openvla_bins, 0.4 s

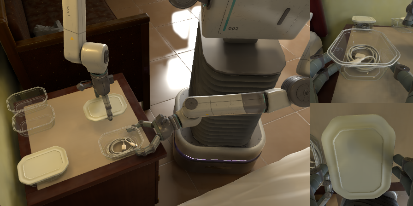R -193 6 1062, -1 68 73, -41 -67 62, 112, tips 0 -68 145, 12 62 146, -12 62 146. L -73 142 1030, -91 42 -8, -37 -68 63, 91, tips 0 57 145, 12 -54 146, -12 -48 146. Camera 1424, 1 -68 -73

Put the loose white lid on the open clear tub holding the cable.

160 173 83 128 131 129 198 128 128 128 128 128 128 128 128 128 128 128 128 128 128 128 155 128 128 128 128 128 128 128 128 128
